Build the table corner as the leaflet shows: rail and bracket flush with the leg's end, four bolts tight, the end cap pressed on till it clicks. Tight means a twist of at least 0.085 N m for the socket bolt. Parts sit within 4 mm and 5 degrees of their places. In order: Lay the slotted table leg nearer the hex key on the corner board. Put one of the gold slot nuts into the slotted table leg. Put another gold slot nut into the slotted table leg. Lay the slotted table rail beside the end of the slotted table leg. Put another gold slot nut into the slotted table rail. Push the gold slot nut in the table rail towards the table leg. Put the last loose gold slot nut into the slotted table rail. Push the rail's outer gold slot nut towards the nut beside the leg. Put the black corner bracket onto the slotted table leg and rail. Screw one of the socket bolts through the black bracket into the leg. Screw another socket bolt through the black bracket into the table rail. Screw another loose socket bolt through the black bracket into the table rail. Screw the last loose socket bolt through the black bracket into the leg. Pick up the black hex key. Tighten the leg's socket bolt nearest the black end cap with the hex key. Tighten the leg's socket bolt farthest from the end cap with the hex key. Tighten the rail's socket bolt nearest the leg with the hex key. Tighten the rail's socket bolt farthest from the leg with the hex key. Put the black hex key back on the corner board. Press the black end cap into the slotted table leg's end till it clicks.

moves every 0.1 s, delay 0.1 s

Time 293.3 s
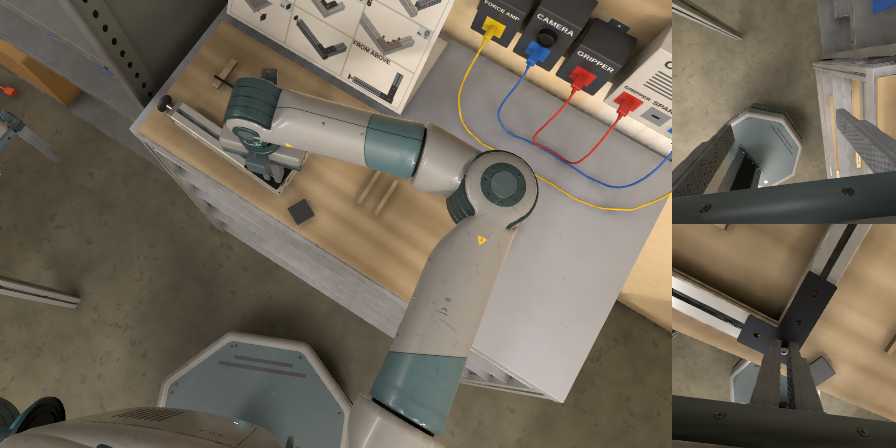C576 R473739330500600500588500453009e552676301 L378709314500600500556500583128e304673291

R501499499500572500500
R501499499500572500500
R501499499500572500500e500499500
R501499499501572500500
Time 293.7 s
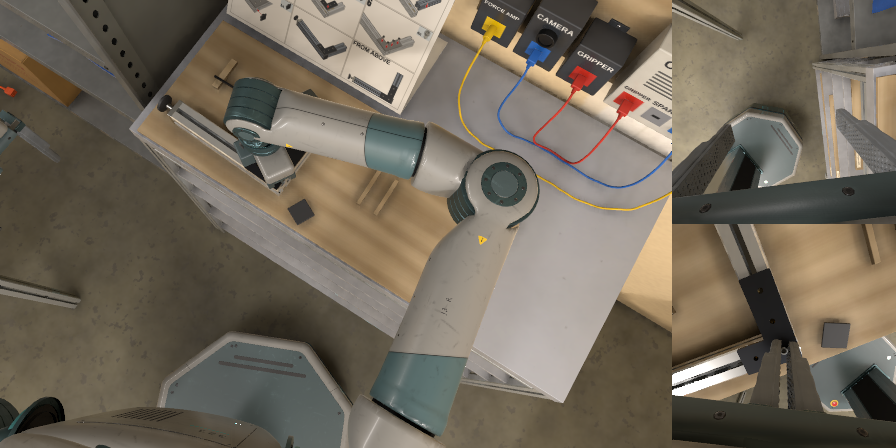C576 R473739330500600499522499403009e552676301 L378709313500600500556500583128e304673291

R501499499501572500500
R501499499501572500500
R501499499500572500500e500498500
R501499499500572500500
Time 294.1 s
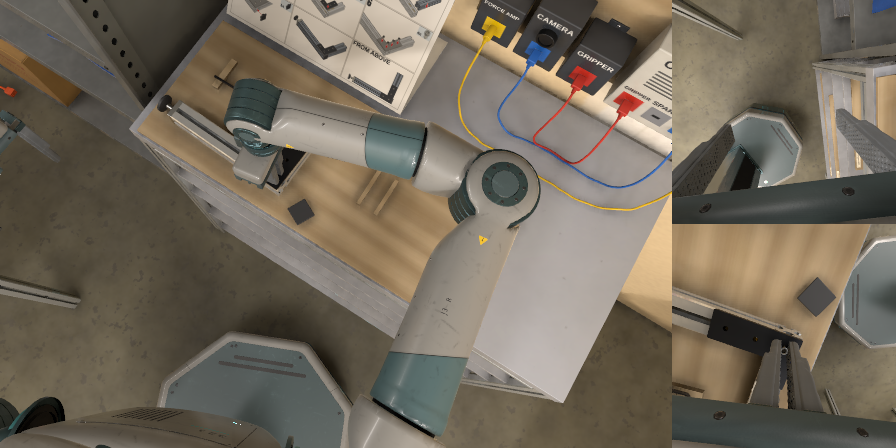C576 R473739330500600500442500419009e553675301 L378709313500600500556500583128e304673291

R501499499500572500500
R501499499501572500500
R501499499501571500500
R501499499501571500500e500497500
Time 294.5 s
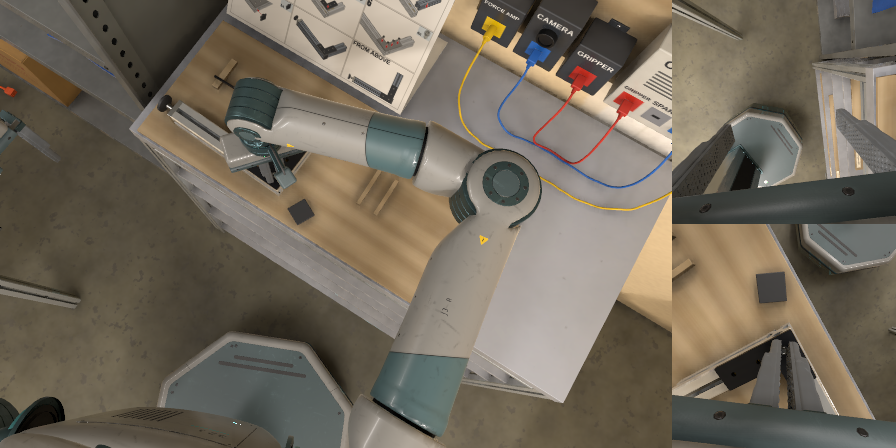C576 R473739330500600500400500490009e553674300 L378709314500600500556500583128e304673290

R501499499500572500500
R501500499500572500500
R500500499500572500500
R500500499500572500500
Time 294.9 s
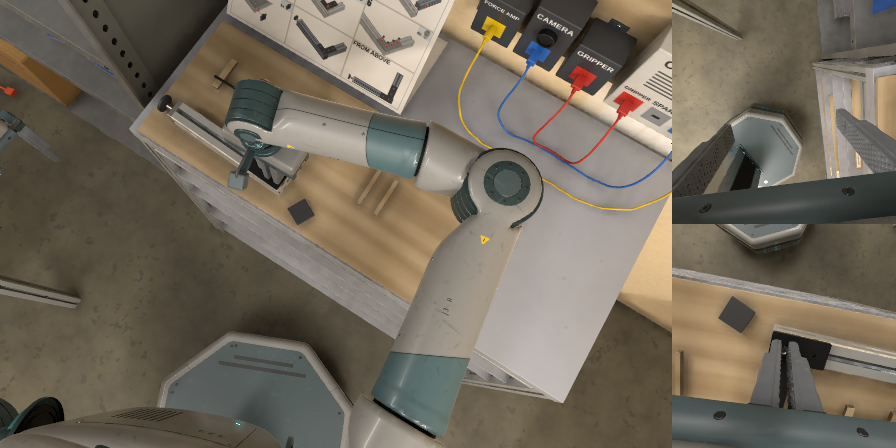C576 R473740330500600500427500568009e553674300 L378709313500600500556500583128e303673290

R500499499500572500500e497495501
R501499499500557500500
R501499499500534500500
hold
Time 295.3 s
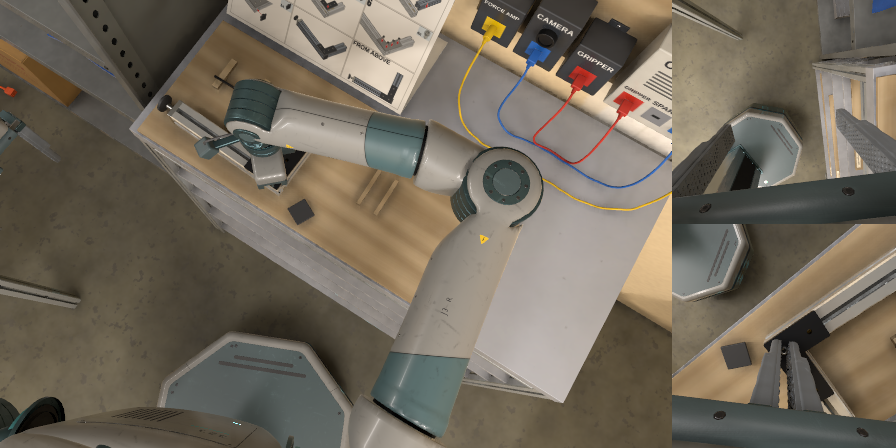C576 R473740330500600500495500600009e553672300 L378709314500600500556500583128e304673291

hold
hold
R501499499500500500514
R501499499500500500508
